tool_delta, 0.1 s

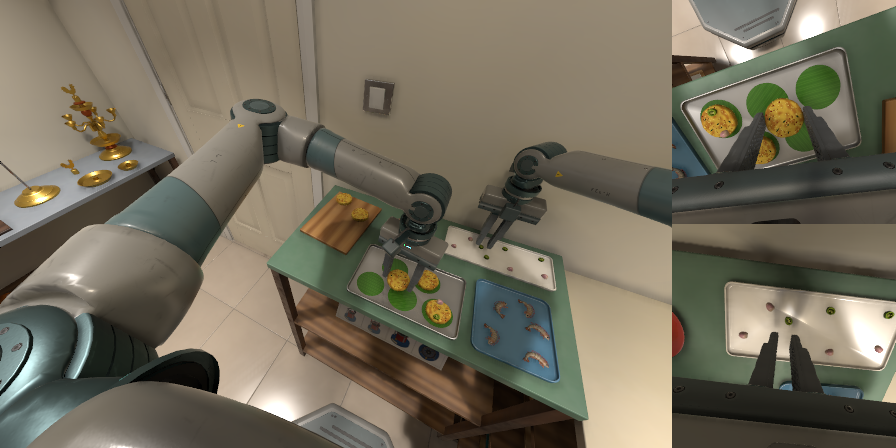R 427 529 447, -1 100 -1, 87 0 -49, 18. L 156 527 325, 0 100 0, -79 0 61, 57. Base. Camera 581, 0 71 70, 100 0 0

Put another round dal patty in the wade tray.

R521506516500501501500 L510473509501501522499 B500500500
